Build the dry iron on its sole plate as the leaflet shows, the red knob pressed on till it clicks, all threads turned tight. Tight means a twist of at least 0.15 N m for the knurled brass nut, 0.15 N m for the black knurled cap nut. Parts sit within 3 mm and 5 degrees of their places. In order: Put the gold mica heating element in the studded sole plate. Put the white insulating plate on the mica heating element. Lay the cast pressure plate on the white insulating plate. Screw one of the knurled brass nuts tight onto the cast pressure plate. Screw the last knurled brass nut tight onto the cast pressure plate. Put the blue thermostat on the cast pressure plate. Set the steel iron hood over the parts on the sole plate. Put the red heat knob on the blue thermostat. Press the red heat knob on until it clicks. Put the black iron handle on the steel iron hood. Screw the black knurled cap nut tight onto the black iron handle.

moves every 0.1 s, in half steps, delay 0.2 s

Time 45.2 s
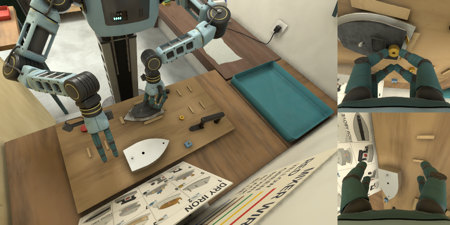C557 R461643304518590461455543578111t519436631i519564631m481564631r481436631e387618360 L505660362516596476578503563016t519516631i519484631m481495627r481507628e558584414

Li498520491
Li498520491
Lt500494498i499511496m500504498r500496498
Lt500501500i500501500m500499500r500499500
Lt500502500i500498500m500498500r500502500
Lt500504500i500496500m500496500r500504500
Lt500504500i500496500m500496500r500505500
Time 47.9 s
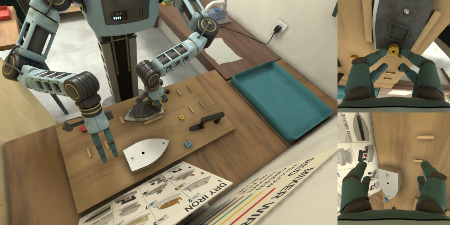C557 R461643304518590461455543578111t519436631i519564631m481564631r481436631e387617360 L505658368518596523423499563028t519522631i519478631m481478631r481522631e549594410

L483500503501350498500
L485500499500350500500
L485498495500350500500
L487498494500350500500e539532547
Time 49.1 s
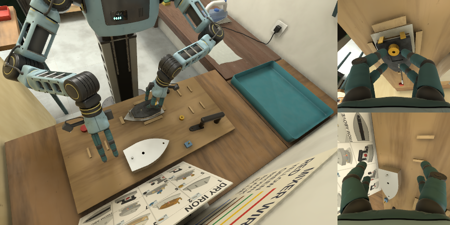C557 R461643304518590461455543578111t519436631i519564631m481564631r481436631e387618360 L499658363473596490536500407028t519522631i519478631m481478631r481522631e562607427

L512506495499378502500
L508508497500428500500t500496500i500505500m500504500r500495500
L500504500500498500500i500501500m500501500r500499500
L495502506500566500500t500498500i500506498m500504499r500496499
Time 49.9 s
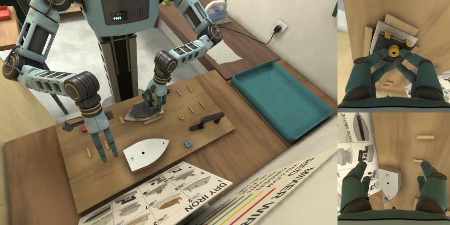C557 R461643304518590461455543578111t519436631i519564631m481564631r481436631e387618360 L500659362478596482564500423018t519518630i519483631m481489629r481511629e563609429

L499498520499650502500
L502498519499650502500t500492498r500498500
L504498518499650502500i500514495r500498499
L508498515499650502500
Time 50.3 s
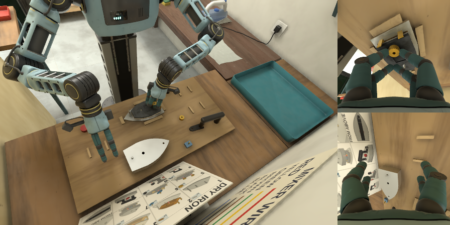C557 R461643304518590461455543578111t519436631i519564631m481564631r481436631e387618360 L499659365471596502494500400018t519518631i519483631m481492627r481506628e562606426

L513498515499650502500
L514498512500650500500
L515498510500650500500
L515498505500650500500
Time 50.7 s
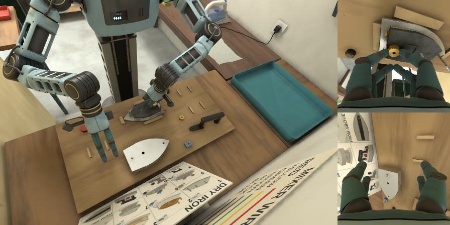C557 R461643304518590461455543578111t519436631i519564631m481564631r481436631e387618360 L500659368482596523420500440018t519518631i519483631m481493627r481506627e556602418

L517498502499650502500
L516498499497650501500
L515498496497650501500
L513498493498650499500
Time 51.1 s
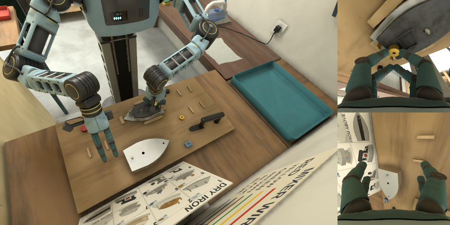C557 R461643304518590461455543578111t519436631i519564631m481564631r481436631e387618360 L504659368509596528406499533018t519518631i519483631m481493627r481506627e549596411

L512498490500650500500
L508498488500650500500e508474497
L504498487500648500500e518474504
L501498485500648500500e526474511
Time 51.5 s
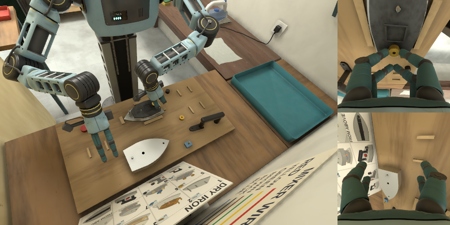C557 R461643304518590461455543578111t519436631i519564631m481564631r481436631e387618360 L506659367526596513455500589018t519518631i519483631m481493627r481506627e549592409

L498498486500648500500
L495498488500642500500
L494498490500628500500
L494498495500598500500t500496499i500507498m500501500r500499500
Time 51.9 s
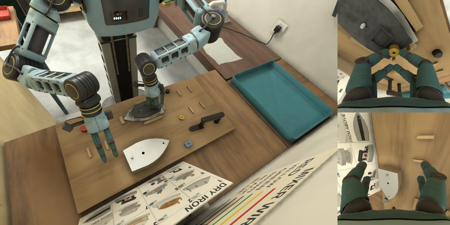C557 R461643304518590461455543578111t519436631i519564631m481564631r481436631e387618360 L506659363527596489539500592018t519518631i519483631m481493627r481506627e552588410

L496498498500558500500t499500500i500499500m500499500r500499500
Lt500502500i500498500m500498500r500502500
Lt500504500i500496500m500496500r500504500
Lt500504500m500496500r500505500
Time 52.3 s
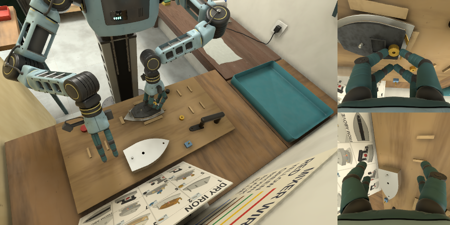C557 R461643304518590461455543578111t519436631i519564631m481564631r481436631e387618360 L505659361517596476581500559021t518519631i519481632m481491628r481507628e558584413

L501500503500500500500t500502500
Li500498500m500494502r500508502
Lm500492503r500509503
L501498503500496500500m500492503r500509503
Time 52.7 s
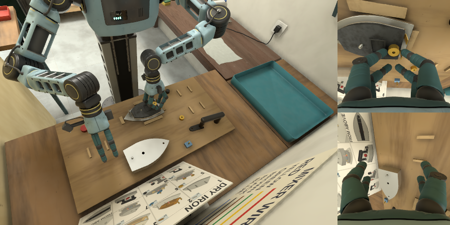C557 R461643304518590461455543578111t519436631i519564631m481564631r481436631e387618360 L505659361517596476581500558027t519522631i519479632m481488628r481511628e558584413

L502496505500472500500m500494502
L505492507500440500500m500496501r500504501
L505492512500406500500
L506492514500380500500
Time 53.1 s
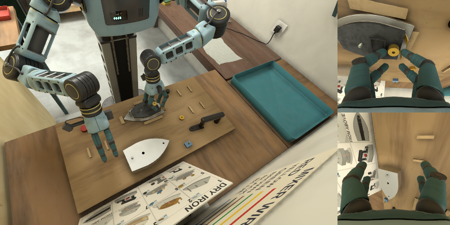C557 R461643304518590461455543578111t519436631i519564631m481564631r481436631e387618360 L506659362519596478576500565028t519522631i519478632m481480631r481520631e557584413

L504496518500366500500
L504498518500360500500
L502498519501360498500e473538491
L497498519501360498500
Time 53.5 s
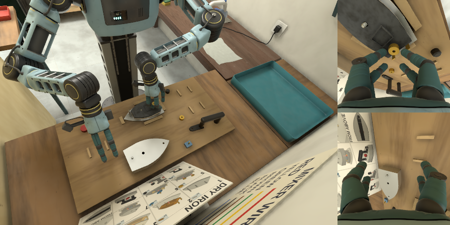C557 R461643304518590461455543578111t519436631i519564631m481564631r481436631e387618360 L507658364528596495518500598028t519522631i519478632m481479631r481522631e553587410

L493500519501360498500
L489500517498360499500
L488500514498360499500
L488500510498358499500
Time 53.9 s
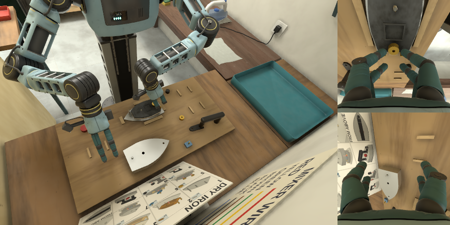C557 R461643304518590461455543578111t519436631i519564631m481564631r481436631e387618360 L506658367523596518441499580028t519522631i519478632m481479631r481522631e549593409

L487500507500358500500
L485500504500358500500
L486498502500360500500
L485498499500360500500
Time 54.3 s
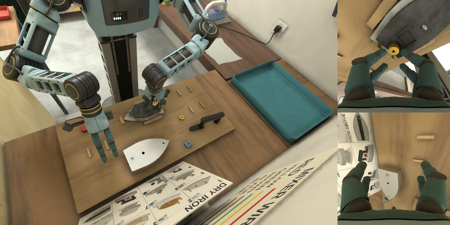C557 R461643304518590461455543578111t519436631i519564631m481564631r481436631e387618360 L503658369500596529400500500028t519522631i519478632m481478631r481522631e551598412

L487498496500360500500
L488500492502360501500
L492500489502358501500
L495500488500358500500
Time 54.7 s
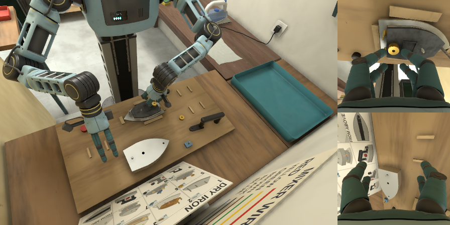C557 R461643304518590461455543578111t519436631i519564631m481564631r481436631e387618360 L500658368481596522424500435028t519522631i519478632m481478631r481522631e555601417

L497498487500358500500
L499498488500360500500e521526542
L502498487499360502500e515526537
L506500487499358502500
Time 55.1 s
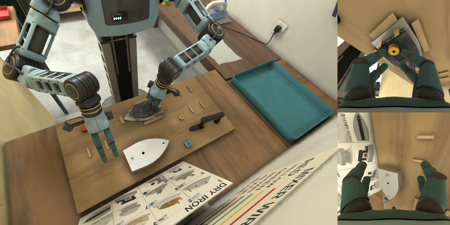C557 R461643304518590461455543578111t519436631i519564631m481564631r481436631e387618360 L499658365472596498507500400028t519522631i519478632m481478631r481522631e562606426

L508500488499358502500
L512498490499358502500
L513500493500358500500
L515500496500362500500t500495500i500506499m500505500r500495500
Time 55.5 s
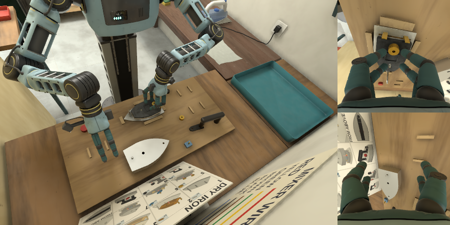C557 R461643304518590461455543578111t519436631i519564631m481564631r481436631e387618360 L500658362480596479571500429028t519522631i519478632m481478631r481522631e563609429

L512504499500376500500
L511506501500402500500t500495500i500506500m500505500r500495500
L504506502500466500500t500498499i500504499m500503499r500496499
L496504503500536500500t500495498i500508497m500507497r500492497
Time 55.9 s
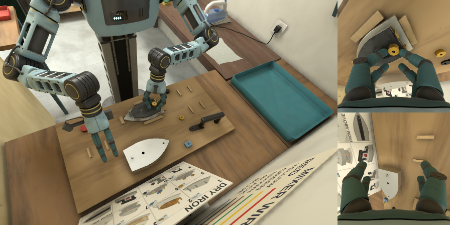C557 R461643304518590461455543578111t519436631i519564631m481564631r481436631e387618360 L503659361499596471600500498020t519518631i519482631m481482631r481518631e559614429

L491502504500596500500t500492497i500513495m500511495r500489495
L487500507500628500500m500510496r500490496
L486500511499644502500t500492498m500507498
L487500513499650502500
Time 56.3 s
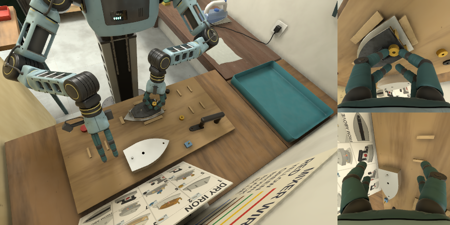C557 R461643304518590461455543578111t519436631i519564631m481564631r481436631e387618360 L502659361494596472598500479017t518517630i519483631m481490628r481509628e559614429

L490500515499650502500
L491500518499650502500
L496500518499650502500
L499500520499652502500
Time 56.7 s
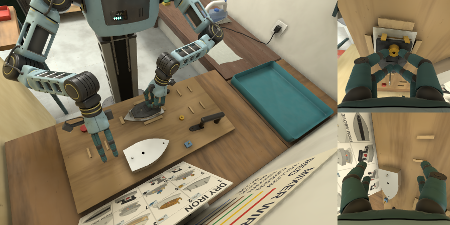C557 R461643304518590461455543578111t519436631i519564631m481564631r481436631e387618360 L499659363475596486549500413017t518517631i519483631m481493627r481507627e563609429

L504500520499650502500
L506500519500650500500
L510500516500650500500
L513498515500650500500
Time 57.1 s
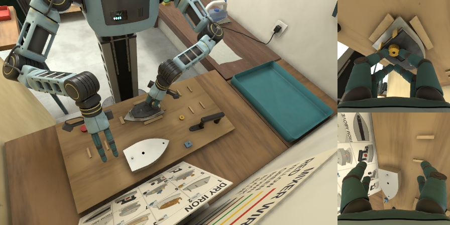C557 R461643304518590461455543578111t519436631i519564631m481564631r481436631e387618360 L499659366473596510464500407017t518517631i519483631m481493627r481507627e560605423

L514500512502650501500
L516500508500650500500
L518500504500650500500
L517498502500650500500
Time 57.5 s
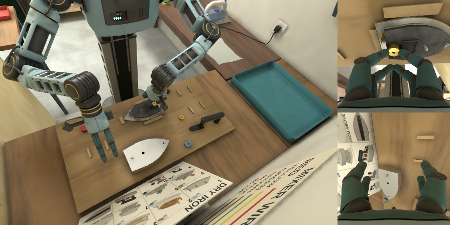C557 R461643304518590461455543578111t519436631i519564631m481564631r481436631e387618360 L501659369491596528405500468017t518517631i519483631m481493627r481507627e554600415

L517498497500650500500
L514498494500650500500
L513500491500650500500
L511500487500650500500
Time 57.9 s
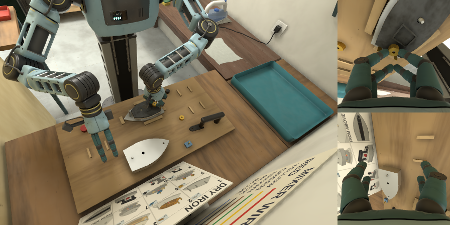C557 R461643304518590461455543578111t519436631i519564631m481564631r481436631e387618360 L505659368515596525414500552017t519517631i519483631m481493627r481507627e549596410

L507500486500650500500
L503498486500650500500
L498500486500650500500
L496500487500648500500
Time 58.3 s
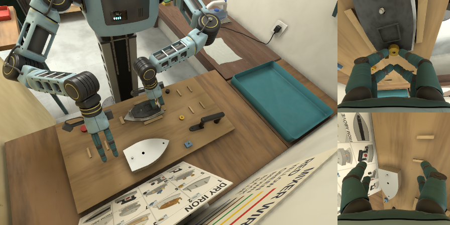C557 R461643304518590461455543578111t519436631i519564631m481564631r481436631e387618360 L507659365529596504485500599017t519517631i519483631m481493627r481507627e549590409

L495498488500634500500e533476519
L493498492500614500500t500494498i500510497e530484520
L496500496500576500500t500498499i500503499m500501500r500499500
L496500498500542500500t500501500i500499500m500499500r500501500
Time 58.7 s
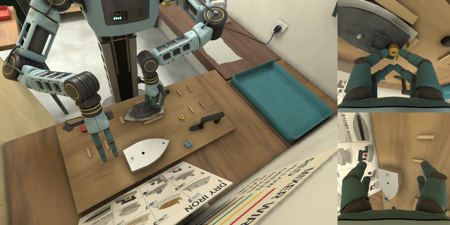C557 R461643304518590461455543578111t519436631i519564631m481564631r481436631e387618360 L506659362522596481563500578017t518517631i519483631m481493627r481507627e555585411

L499500502t500503500i500497500m500497500r500503500
Lt500504500i500496500m500495500r500505500
hold
Li500498500m500493501r500506501
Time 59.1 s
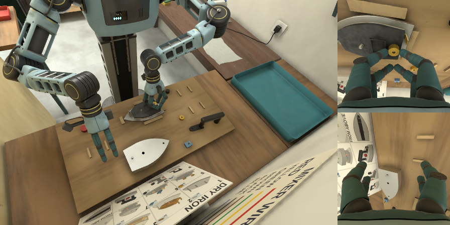C557 R461643304518590461455543578111t519436631i519564631m481564631r481436631e387618360 L505659362517596476581500559022t519519631i519481631m481492628r481509627e558583413

Lm500492502r500508502
Lm500492503r500508503
L503496504500484500500m500493502r500507502
L504494504500458500500r500504502
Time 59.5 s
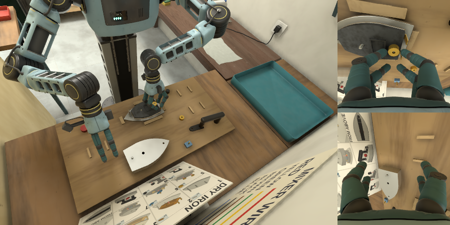C557 R461643304518590461455543578111t519436631i519564631m481564631r481436631e387618360 L505659362517596476581500559026t519521631i519478631m481483629r481517629e558583413

L507492508500422500500m500497501r500503501
L507492513500392500500
L505494516501372498500
L504496518501362498500
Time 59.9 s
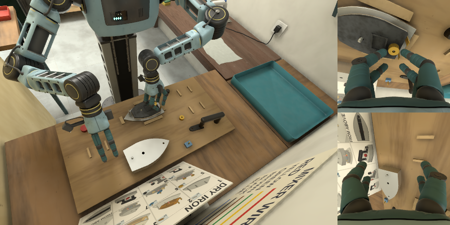C557 R461643304518590461455543578111t519436631i519564631m481564631r481436631e387618360 L506658362524596484554500584026t519521631i519478631m481478631r481521631e555585411

L502498519501360498500
L499500520498360499500
L496500518498360499500
L492500516498360499500e491536504
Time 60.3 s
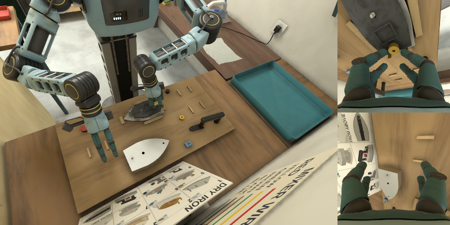C557 R461643304518590461455543578111t519436631i519564631m481564631r481436631e387618360 L507658365529596504487499599026t519521631i519478631m481478631r481522631e550588409

L490500515500360500500
L489500513500360500500
L487500509500360500500
L486498506500358500500
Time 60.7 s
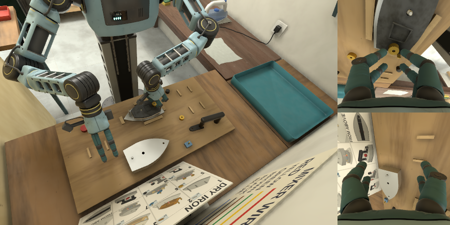C557 R461643304518590461455543578111t519436631i519564631m481564631r481436631e387618360 L505658368517596524419500558026t519521631i519478631m481478631r481522631e548594409

L485498504501358498500
L487498500501358498500
L486500497500360500500
L487500494500360500500
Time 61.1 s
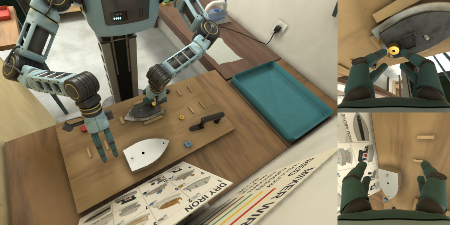C557 R461643304518590461455543578111t519436631i519564631m481564631r481436631e387618360 L502658369494596529402500480026t519521631i519478631m481478631r481522631e552598413

L489500490500360500500
L492500489500358500500
L496498487500358500500
L499498488500358500500
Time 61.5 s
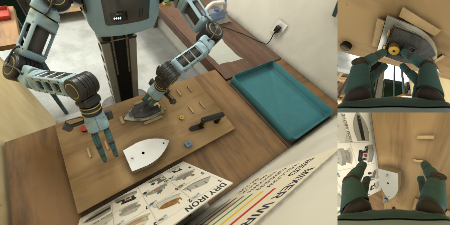C557 R461643304518590461455543578111t519436631i519564631m481564631r481436631e387618360 L499658367475596515448500415026t519521631i519478631m481478631r481522631e558602419

L502498487499360502500e521524539
L504500488499360502500
L506500487499360502500
L510498489500358500500
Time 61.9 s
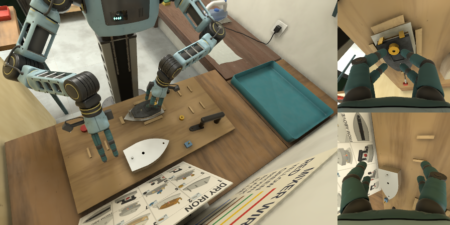C557 R461643304518590461455543578111t519436631i519564631m481564631r481436631e387618360 L499658364472596492527500404027t519521631i519478631m481478631r481522631e563605426

L513500493500358500500
L513498496500358500500
L513502497498368499500t500496500i500505500m500505500r500496500
L512506499498384499500
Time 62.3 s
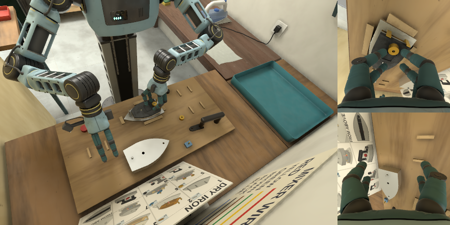C557 R461643304518590461455543578111t519436631i519564631m481564631r481436631e387618360 L501658361487596474589500454027t519521631i519478631m481478631r481522631e563609429

L508508502498434499500t500496500i500505500m500505500r500496500
L501504503500502500500t500501500i500501500m500501500r500499500
L494502504500568500500t500497499i500505498m500505498r500495498
L488502505500614500500t500494498i500510496m500509496r500491497
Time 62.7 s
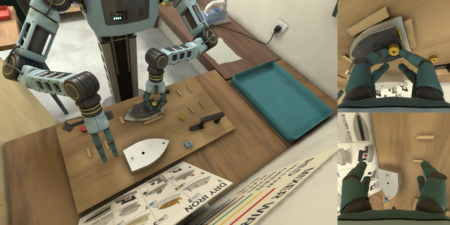C557 R461643304518590461455543578111t519436631i519564631m481564631r481436631e387618360 L503659361504596471599499511019t519518631i519482631m481483631r481518631e558614428

L487500507499638502500t500492497i500513495m500512495r500489496
L486498511499648502500t500493498m500509497
L489498513501650503500t500493498i500513496r500494498
L492498516500650500500r500497499
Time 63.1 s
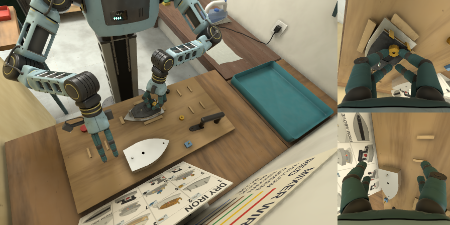C557 R461643304518590461455543578111t519436631i519564631m481564631r481436631e387618360 L500659362483596477581500441017t519517630i519483630m481493627r481509627e563610430

L494498517500650500500
L497498519499650502500t500493498
L502498519501650503500
L504498520501650503500
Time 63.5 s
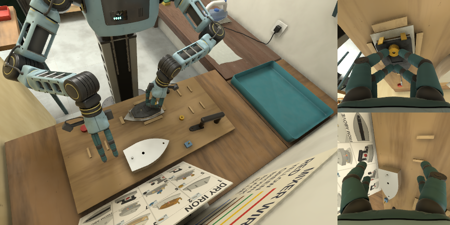C557 R461643304518590461455543578111t519436631i519564631m481564631r481436631e387618360 L499659364472596495518500402017t519517630i519483631m481493627r481507627e563606427

L507498517500650500500
L510498516500650500500
L513498513500650500500
L515498510500652500500
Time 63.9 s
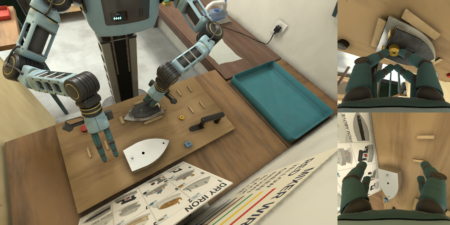C557 R461643304518590461455543578111t519436631i519564631m481564631r481436631e387618360 L500659367478596519436500423017t519517630i519484631m481493627r481507627e558602420

L517498506500650500500
L517498502500650500500
L516498499500650500500
L515498496500650500500
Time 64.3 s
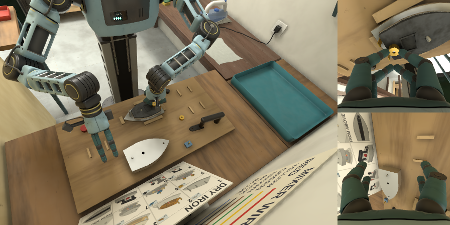C557 R461643304518590461455543578111t519436631i519564631m481564631r481436631e387618360 L503659369500596529400500500017t519517630i519484631m481493627r481507627e551598413

L514498494500650500500
L512498490500650500500
L509498487500650500500
L506498487502650501500
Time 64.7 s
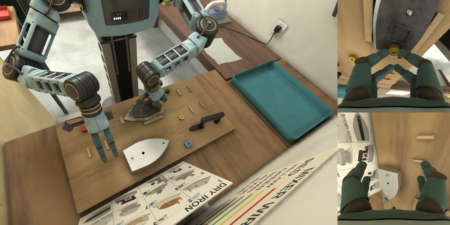C557 R461643304518590461455543578111t519436631i519564631m481564631r481436631e387618360 L506659367523596518436501577017t519517630i519483631m481493627r481507627e548593409

L503498486502650501500
L498498486500650500500
L496498487500642500500
L494498490500628500500
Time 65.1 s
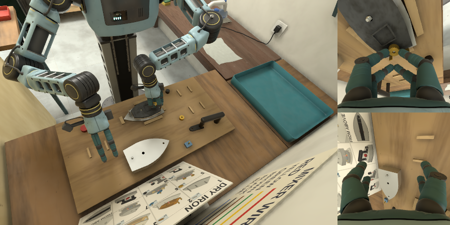C557 R461643304518590461455543578111t519436631i519564631m481564631r481436631e387618360 L507659364529596495518500598017t519517630i519484631m481493627r481507627e551588409

L494498495500596500500t500496499i500506498m500501500r500499500
L496498498500558500500t500501500i500501500m500499500r500499500
Lt500502500i500498500m500498500r500502500
Lt500504500i500496500m500496500r500504500
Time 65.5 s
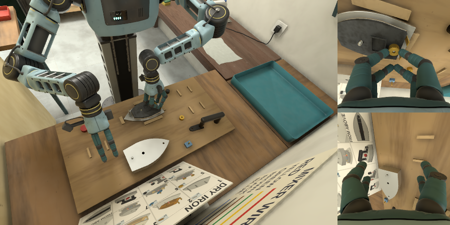C557 R461643304518590461455543578111t519436631i519564631m481564631r481436631e387618360 L505659362518596477579500561018t519517631i519483631m481493627r481508627e557582413

Lt500504500m500496500
Lt500502500r500503500
Li500498500m500493502r500507502
Lm500491503r500508503
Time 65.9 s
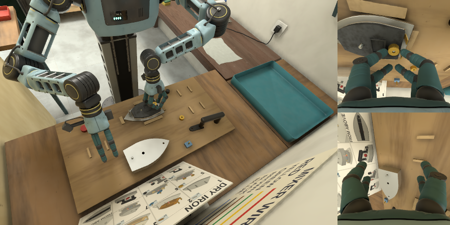C557 R461643304518590461455543578111t519436631i519564631m481564631r481436631e387618360 L505659361517596476581500559026t519521631i519479631m481489627r481511627e557582413

L501500503500494500500m500491503r500508503
L503498504500470500500t500501501r500506502e493516496
L505494507500438500500m500496501r500504501
L508494511500400500500
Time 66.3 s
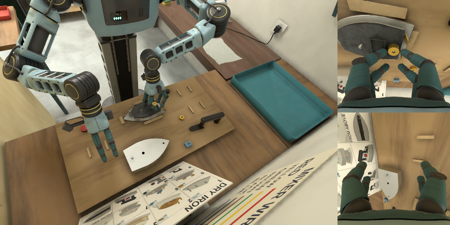C557 R461643304518590461455543578111t519436631i519564631m481564631r481436631e387618360 L505659362518596477578500563027t519522631i519478631m481481630r481519630e557583413

L508494515500372500500
L504496518500356500500
L501498521500350500500
L499498520498350499500
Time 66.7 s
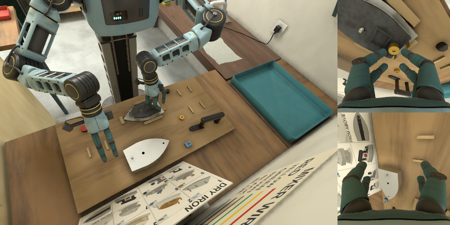C557 R461643304518590461455543578111t519436631i519564631m481564631r481436631e387617360 L507658364528596494523500597028t519522632i519478631m481479631r481521631e552587410

L496498521499350497500
L491498518501350498500
L487500516500348500500
L487500512500348500500
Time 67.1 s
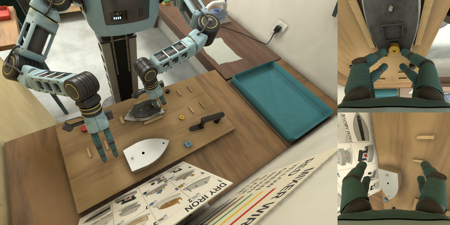C557 R461643304518590461455543578111t519436631i519564631m481564631r481436631e387617360 L506658367525596515449500586028t519522632i519478631m481479631r481521631e549591409

L487500509500348500500
L486500506500350500500
L486500502501350498500
L486498497501350498500
